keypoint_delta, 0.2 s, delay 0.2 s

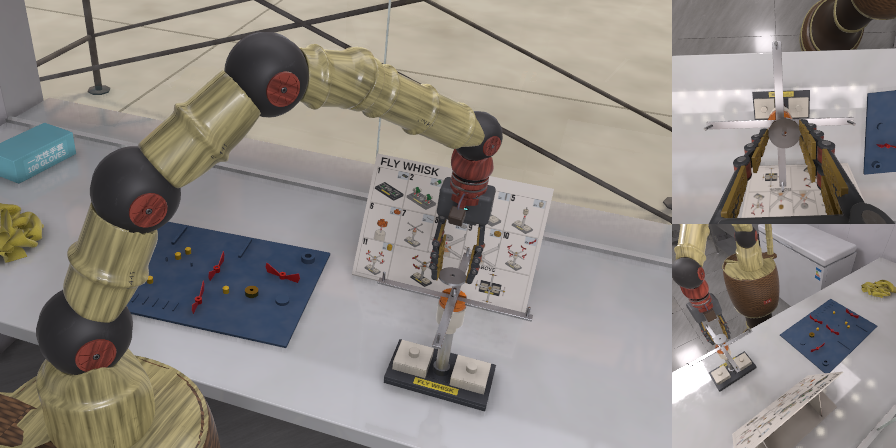R 257 815 1089, 0 100 1, -95 0 32, 49. Base. Camera 1094, 2 55 83, 100 -4 0

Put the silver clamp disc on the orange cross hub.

R507514495493499502511500496 B500500500
